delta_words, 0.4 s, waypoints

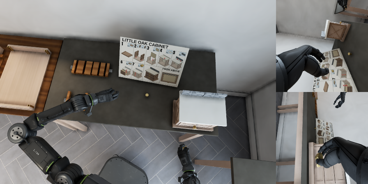R 280 1123 49, 39 67 64, -60 -33 72, 15, tips 13 24 104, 20 52 105, 5 52 105, -9 35 47, -18 35 43. L -130 967 332, 35 71 62, -93 35 11, 28, tips 13 -19 104, 20 -59 105, 5 -60 106, -8 -34 55, -18 -33 50. Base. Camera 2087, 1 94 33, 100 -1 0

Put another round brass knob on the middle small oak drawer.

R right 9 down 1 away 26 tipaway 3 ccw 3 tipright 4 close 14t501512496i499493498m500494498r501499501l500500500 L right 2 up 1 near 2 tipaway 0 open 1t500501500m500499500r500499500l501500499 B500500500
